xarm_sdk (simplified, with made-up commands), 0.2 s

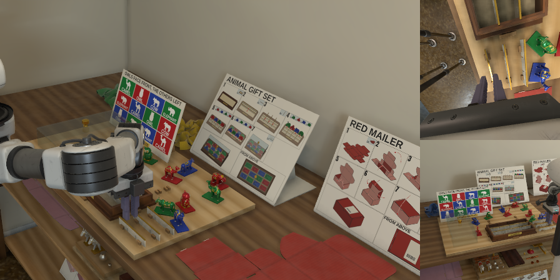R 556 -80 87, 0 1 -100, 100 -1 0, 14. Base. Camera -77 -1132 913, 58 68 -44, 78 -62 5
arm.set_servo_cartesian([555.6, -79.5, 86.8, 180.0, -0.3, 89.6])
arm.set_gripper_position(106)
base.move(0.0, 0.0, 0.0)

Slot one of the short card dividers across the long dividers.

arm.set_servo_cartesian([556.3, -80.3, 77.3, 180.0, -0.3, 89.6])
